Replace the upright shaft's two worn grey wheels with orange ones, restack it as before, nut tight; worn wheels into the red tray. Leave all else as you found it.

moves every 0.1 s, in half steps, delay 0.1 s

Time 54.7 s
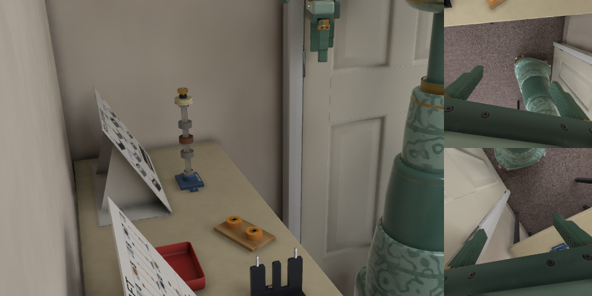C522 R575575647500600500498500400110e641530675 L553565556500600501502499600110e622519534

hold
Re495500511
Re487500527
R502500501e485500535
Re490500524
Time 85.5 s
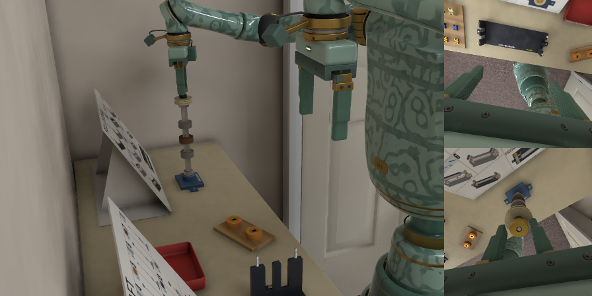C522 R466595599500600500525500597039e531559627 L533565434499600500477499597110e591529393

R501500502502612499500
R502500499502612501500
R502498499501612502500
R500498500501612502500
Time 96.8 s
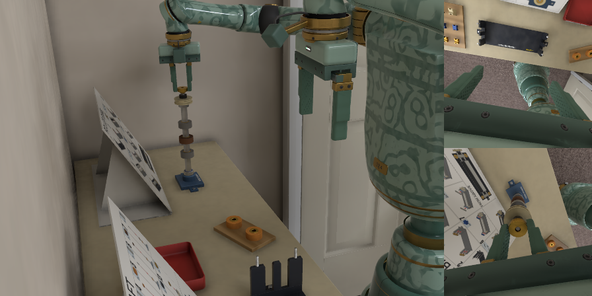C522 R466594599500600500597500525029e531555629 L533565434499600500477499597110e591529393

R500498500499390498500
R499498498500390500500
R499498498498390501500
R499498498498388501500
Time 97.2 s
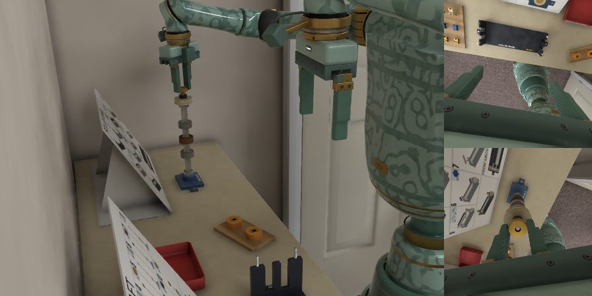C522 R467594600500600500549500587029e531558628 L533565434499600500477499597110e591529393

R499498498498388501500
R499498498498388501500
R499498498498398499510
R499498498498434499509
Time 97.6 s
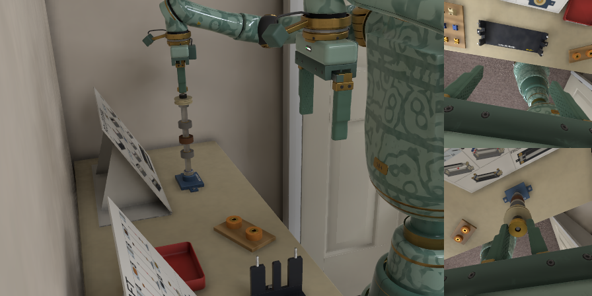C522 R466594599500600500473500596039e530562626 L533565434499600500477499597110e591529393

R501500498500474500500
R502498499
R502498501500508500500
R501498502500546500500
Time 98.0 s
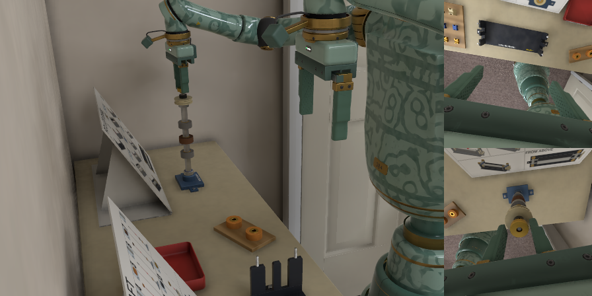C522 R467594599500600500463500593038e530562626 L533565433499600500477499597110e591529393

R500500500501586502500
R500500500501608502500
R502498501501610502500
R502498501500612500500
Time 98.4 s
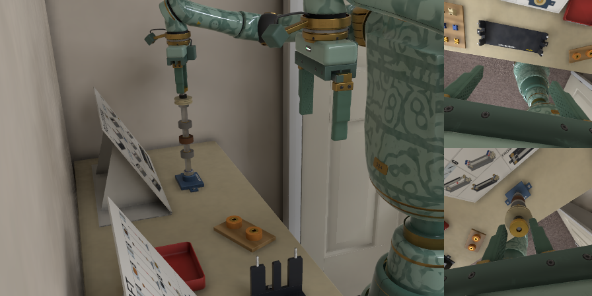C522 R467594599500600500541500591038e531559627 L533566433499600500477499597110e591529393

R500500500500612500500
R500500500502610499500
R502498499502610501500
R502498501501610502500
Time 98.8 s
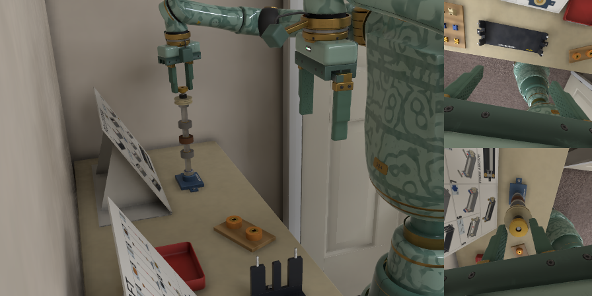C522 R466594599500600500591500542038e531555628 L533566433499600500477499597110e591529393

R502498501501610502500
R501498502500610500500
R500500500500610500500
R500500500500610500500
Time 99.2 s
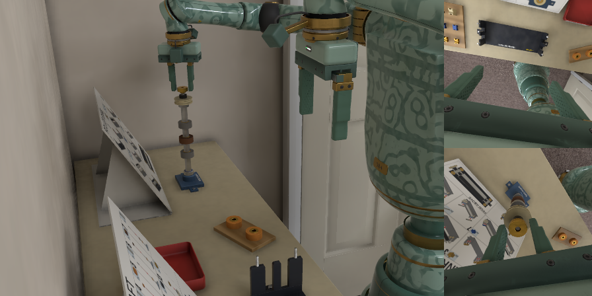C522 R466594599500600500589500454038e532551629 L533566433499600500477499597110e591529393

R502498499502610499500
R502498499502610499500
R502500499501610502500
R501500502501610502500
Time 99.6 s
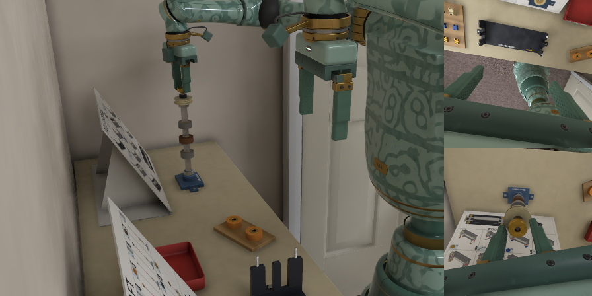C522 R466594599500600500528500404038e532548629 L533566433499600500477499597110e591529393

R501498502501610502500
R502498499500610500500
R502498499500610500500
R500498500500608500500
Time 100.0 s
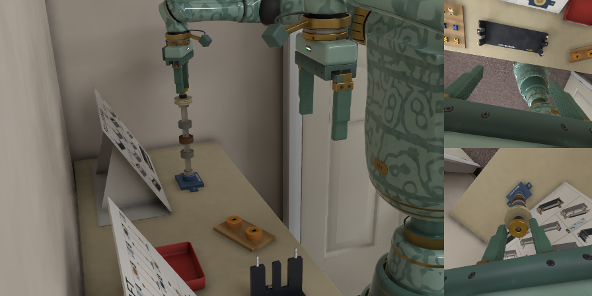C522 R467594599500600500450500413038e532545629 L533566433499600500477499597110e591529393

R500498500502608501500
R502498499502610501500e502480499
R502498499501612502500
R502500501500610500500
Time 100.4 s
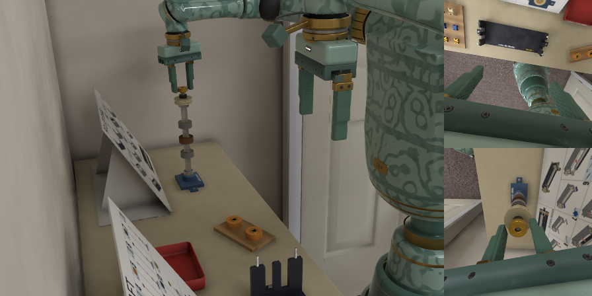C522 R466594599500600500406500467038e532542629 L533566433499600500477499597110e591529393

R501500502500602500500
R500500500500564500500
R500498500501526502500
R502498499
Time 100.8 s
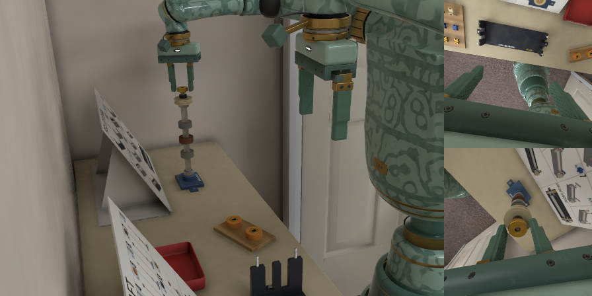C522 R466594599500600500401500515038e532540629 L533566433499600500477499597110e591529393

hold
R500498500500498500487
hold
R502500499
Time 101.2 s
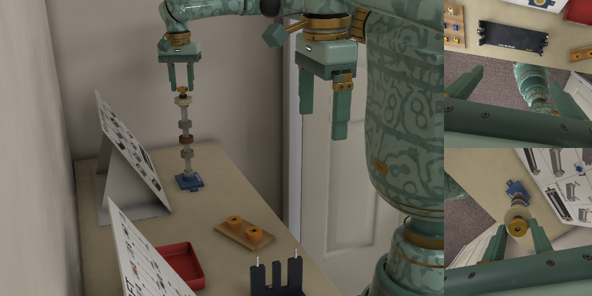C522 R466594599500600500401500515038e533540629 L533566433499600500477499597110e591529393

hold
hold
hold
R502498501500492500493
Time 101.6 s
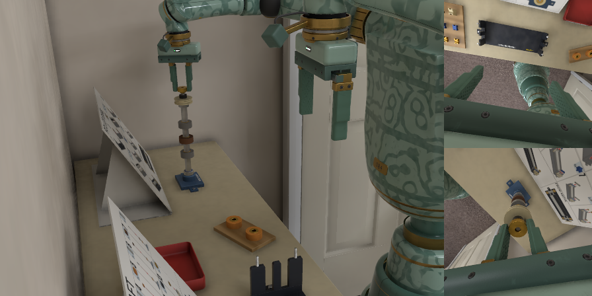C522 R466594599500600500401500514029e533540629 L533566433499600500477499597110e591529393

R502498499499456498500
R502498499499414498500
R502498499498394499500
R502498499498390499500
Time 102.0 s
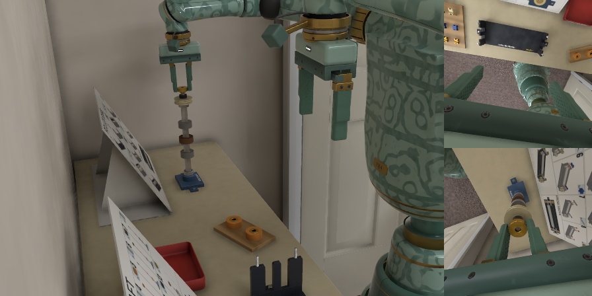C522 R466594599500600500407500464029e532542629 L533565434499600500477499597110e591529393

R502498499499390498500
R502498499499390498500e499506498
R502498499499390498500
R502498499499388498500
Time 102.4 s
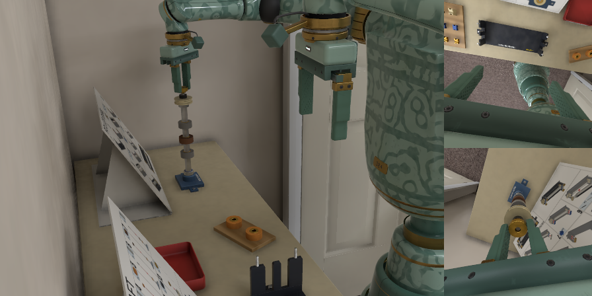C522 R466594599500600500461500408029e532544629 L533565434499600500477499597110e591528393

R502498499499388498500
R502498499499390498500
R502498499498390501500
R502498499498388501500
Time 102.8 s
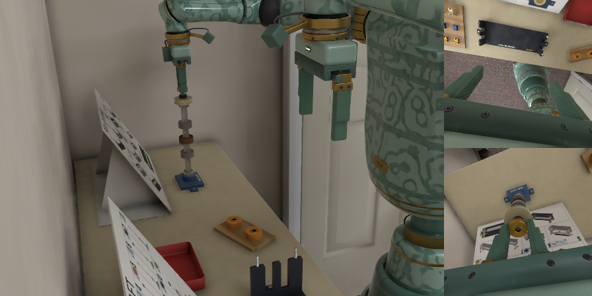C522 R466594599500600500540500408029e532548629 L533566434499600500477499597110e591529393

R502498499499390498500
R502498499499390498500
R502498499498390499500
R501498498498388499500
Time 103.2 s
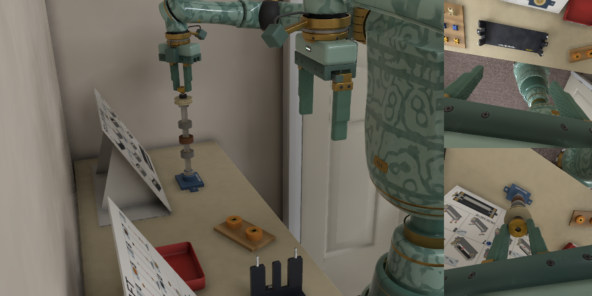C522 R466594599500600500594500466029e532551629 L533565434499600500477499597110e591529393

R501498498499390498500
R501498498498390501500
R501498498498390499500
R501498498498390499500
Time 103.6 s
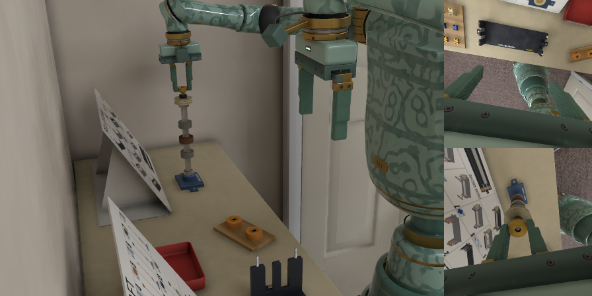C522 R466594600500600500589500545029e531555628 L533565434499600500477499597110e591529393

R501498498500390500500
R501498498500390500500
R501498498498388499500
R501498498498390499500
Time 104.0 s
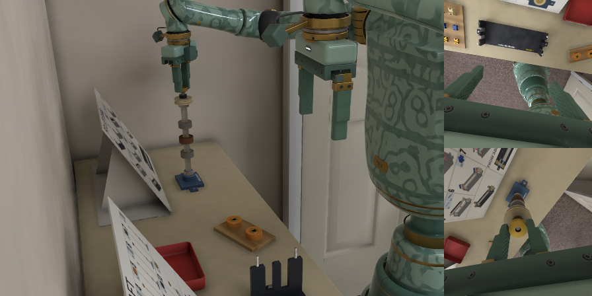C522 R466594600500600500529500596029e531558627 L533565434499600500477499597110e591529393

R501498498498390499500
R501496498498396501500
R501494498500436500500
R501494498500476500500
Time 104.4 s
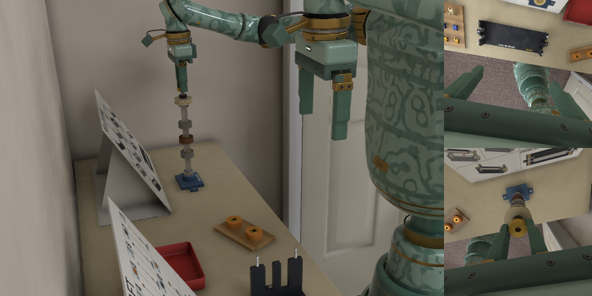C522 R467593600500600500463500593029e530562626 L533565434499600500477499597110e591529393

R501494498
hold
hold
hold
R499486498
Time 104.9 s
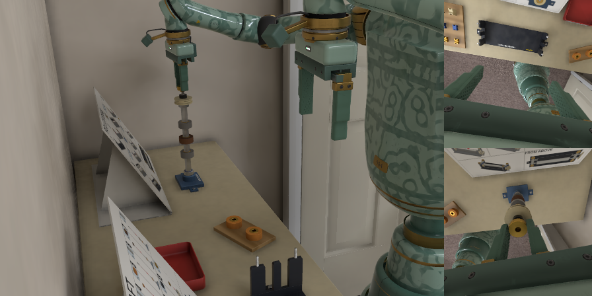C522 R466593599500600500461500592029e530561626 L533565434499600500477499597110e591529393

R500474500
R503460510500504500500
R505456526500510500500e508464516
R509482551500520500500e520474530
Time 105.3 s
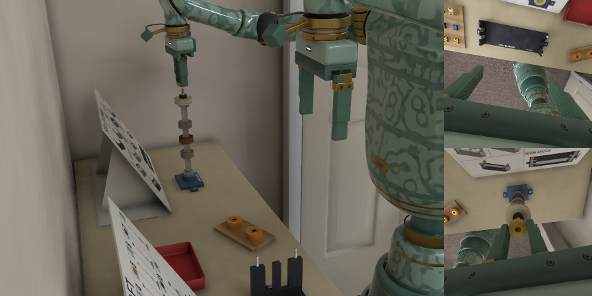C522 R467587601500600500463500593029e530556627 L533566433499600500477499597110e591529393

R513514573500530500500
R515546581500534500500
R513564575500534500500
R511568559501534502500
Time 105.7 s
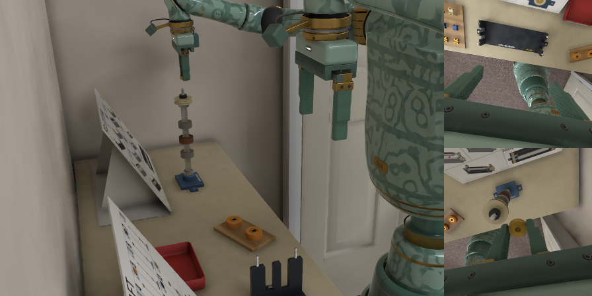C522 R469592615500600499483501599029e537558634 L533565434499600500477499597110e591529393

R507564542501534502500
R507568533502536501500
R506572530502538499500
R507578527500538500500
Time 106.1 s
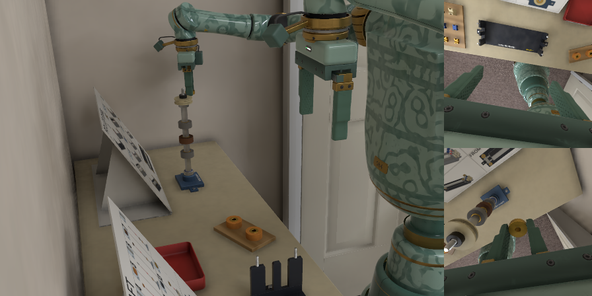C522 R470609625500600500513500599029e541563637 L533565433499600501477499597110e591529393

R507586525501538502500
R506592521501536502500
R505596519501536502500
R505600517501536502500
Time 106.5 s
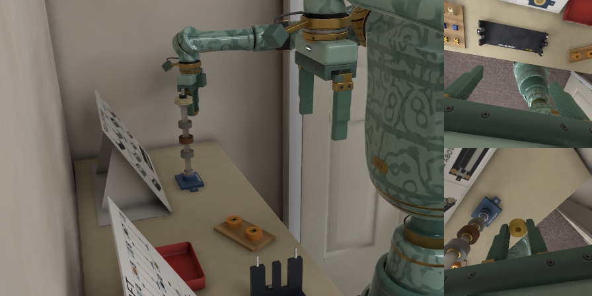C522 R471626629500600500536500593029e543570638 L533565434499600500477499597110e591529393

R505604517501538502500
R504604514501534502500
R503600512501528502500
R502586506502516501500
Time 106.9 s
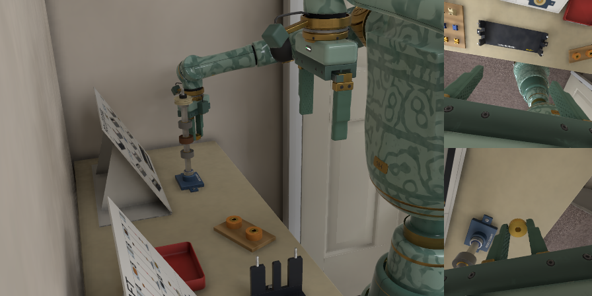C522 R472648633500600499559500581029e542578633 L533565434499600500477499597110e591529393

R501570504502506499500
R500548500
R499532498
R499516498
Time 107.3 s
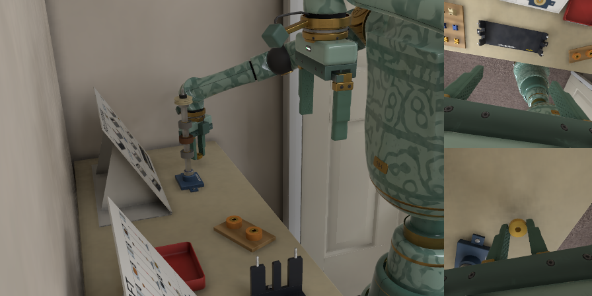C522 R472662633500600500563500578029e540584627 L533565434499600500477499597110e591529393

R502504499
hold
hold
R499500498
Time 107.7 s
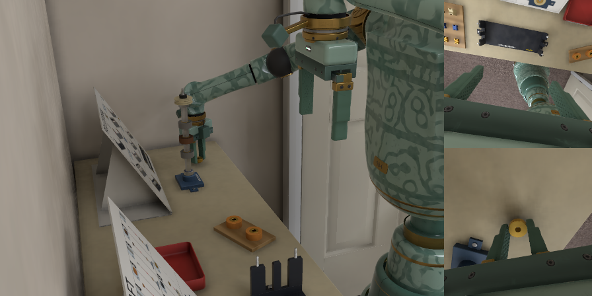C522 R472663633500600500563500578029e540584627 L533565434499600500477499597110e591529393

R499504498
R500508500
R501510502
R500510500
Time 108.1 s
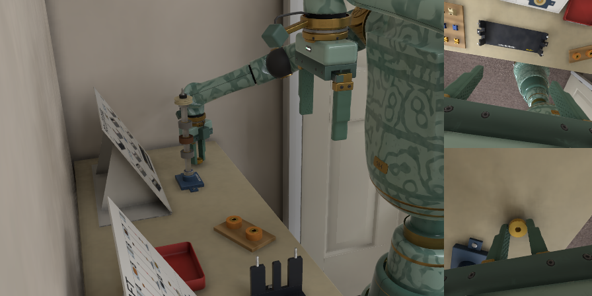C522 R472665633500600500563500578029e539585626 L533565433499600500477499597110e591529393

R500498500
hold
hold
hold
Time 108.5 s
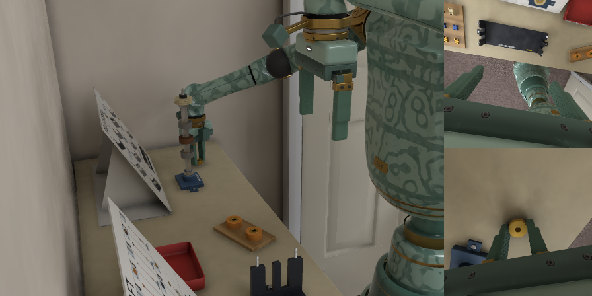C522 R472665633500600500563500578029e539585626 L533566434499600500477499597110e591529393

hold
hold
R500500500500500500516
R499500498
hold
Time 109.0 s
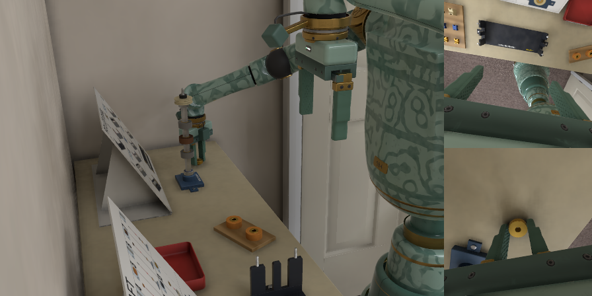C522 R471665633500600500563500578045e539585626 L533565434499600500477499597110e591529393

R502486499
R502466499
R509440494501500504500
R520416482504500507500
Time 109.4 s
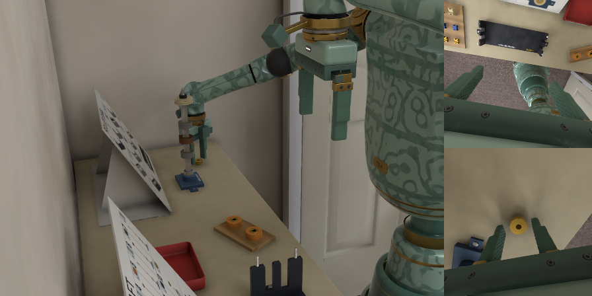C522 R472660633500600500563500578045e542582631 L533566434499600500477499597110e591529393

R538410470510498514500
R553420457516498521500
R560430445519498524500
R558428437520496528500
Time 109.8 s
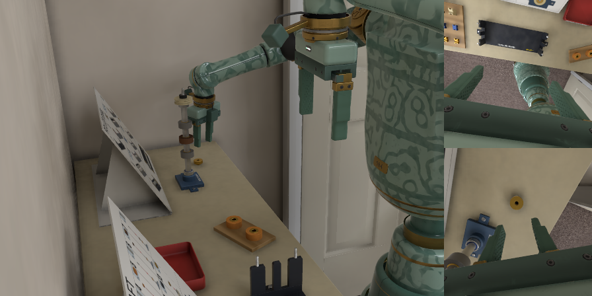C522 R480642626487599510562500578045e555570646 L533565434499600500477499597110e591529393

R549424434520496530500
R535422435522496529500
R519420437522496529497
R503414433523498531500
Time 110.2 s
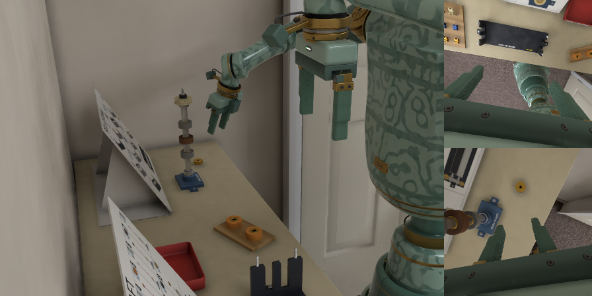C522 R489624611463589526559501581042e559565649 L533565433499600500477499597110e591529393

R484408432523498531500
R466406432525496531500
R448412441524496529495
R430420454522498529500
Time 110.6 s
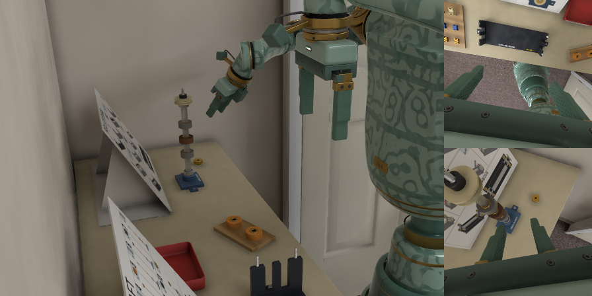C522 R485607599446575537557501582037e548571641 L533565434499600500477499597110e591529393

R422438479516498523500
R423462507
R435482527503500503500
R454494529
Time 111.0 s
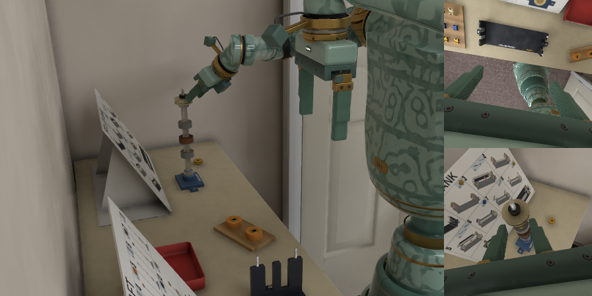C522 R468597598438565543557500582037e541572635 L533565433499600500477499597110e591529393

R472498518
R489498507
hold
hold
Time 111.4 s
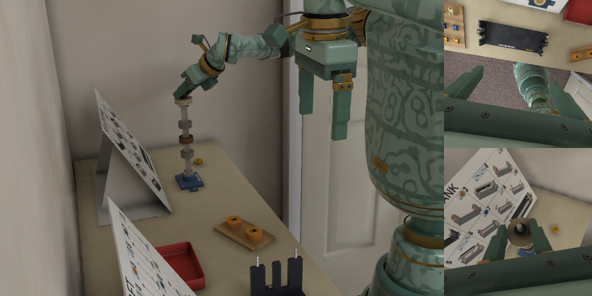C522 R465596600437565544557500582037e541572635 L533566433499600500477499597110e591529393

hold
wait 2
R501500502
hold
hold
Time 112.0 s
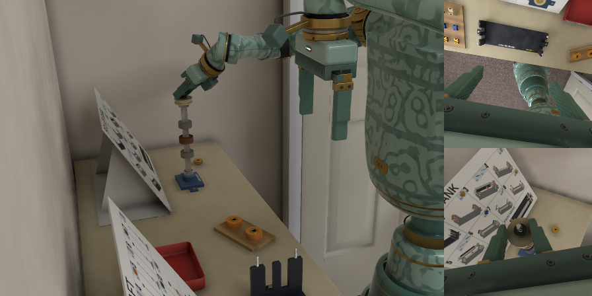C522 R465597600437564543557500582037e541572635 L533565433499600500477499597110e591529393

hold
R501498502
R501498504
R501498504
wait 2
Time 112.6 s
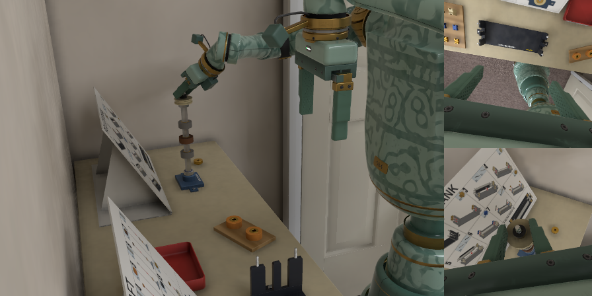C522 R465596601437564543557500582037e541572635 L533565434499600500477499597110e591529393

R502500499500500500475
hold
hold
hold
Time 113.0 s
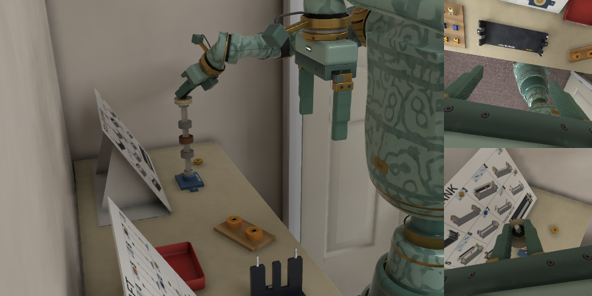C522 R465597601437564543557500582021e541572635 L533565434499600500477499597110e591529393

R501494502
R501468502
R501442502
R507434511
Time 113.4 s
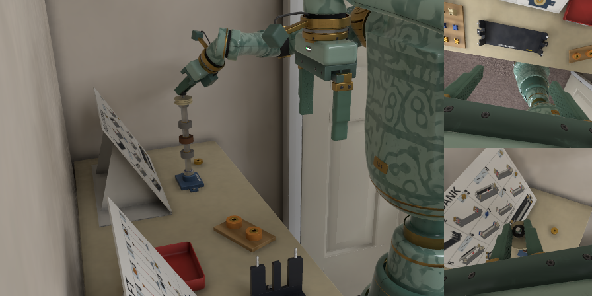C522 R465591601437565543557500582021e541570635 L533565434499600500477499597110e591529393

R514446523
R528482544500502500500
R538522560
R543554563500502500500
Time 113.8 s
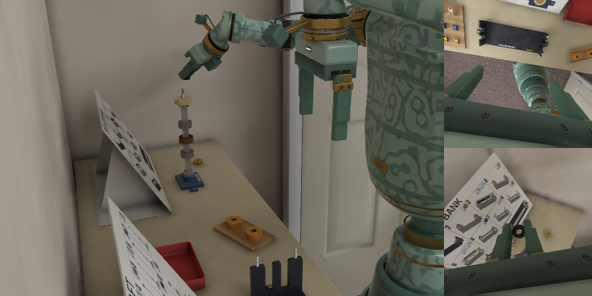C522 R471588611437564544558500582021e547565642 L533565434499600501477499597110e591529393

R543574555500502500500
R537592540500504500500
R531598525
R524604514500504500500
